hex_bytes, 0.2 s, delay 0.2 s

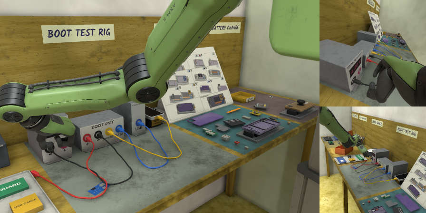R -293 349 684, -27 92 30, 77 2 64, 8, tips 18 31 106, 18 63 108, 6 43 74, -10 40 66. Base. Camera 426, 0 32 95, 100 0 0

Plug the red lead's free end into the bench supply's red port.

6DC8427CB82E79168FEBA800800800800800800800800800800800800800800800
